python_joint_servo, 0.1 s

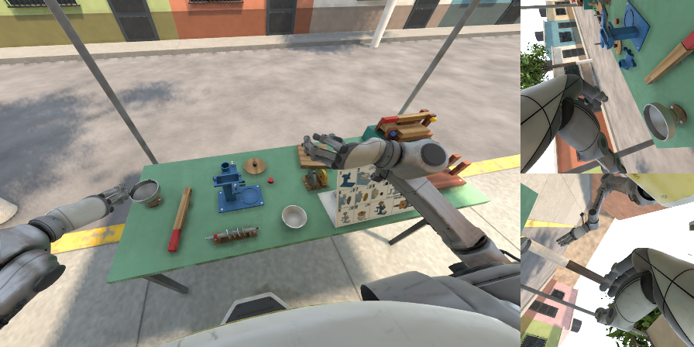R joints -5 53 6 129 -48 43 35, 447 -217 482, 85 53 -2, -52 84 15, 27, tips 15 29 134, 26 72 136, 7 72 135, -11 44 71. L joints -18 59 -2 136 33 -36 -46, 519 413 281, 79 32 -53, -36 93 3, 104, tips 9 10 133, 25 -112 135, 7 -113 135, -11 -113 131. Torso joints 822. Base. Head -12 49. Camera 129 -15 758, 64 -13 -75, -20 -98 0
right.servo_j([-0.095, 0.925, 0.097, 2.254, -0.837, 0.748, 0.603])
right.gripper.move(0.027)
right.move_thumb(0.015, 0.029, 0.134)
right.move_index(0.026, 0.072, 0.136)
right.move_middle(0.007, 0.072, 0.135)
right.move_ring(-0.011, 0.044, 0.071)
left.servo_j([-0.306, 1.035, -0.033, 2.376, 0.581, -0.630, -0.797])
left.gripper.move(0.104)
left.move_thumb(0.009, 0.010, 0.133)
left.move_index(0.025, -0.112, 0.135)
left.move_middle(0.007, -0.113, 0.135)
left.move_ring(-0.011, -0.113, 0.131)
torso.move(0.822)
base.move(0.000, 0.000, 0.000)
head.move(-0.201, 0.852)

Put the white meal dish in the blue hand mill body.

right.servo_j([-0.165, 0.992, 0.002, 2.209, -0.752, 0.627, 0.859])
right.move_thumb(0.015, 0.028, 0.134)
right.move_index(0.026, 0.072, 0.135)
left.servo_j([-0.276, 0.950, -0.021, 2.364, 0.776, -0.679, -0.535])
head.move(-0.200, 0.853)
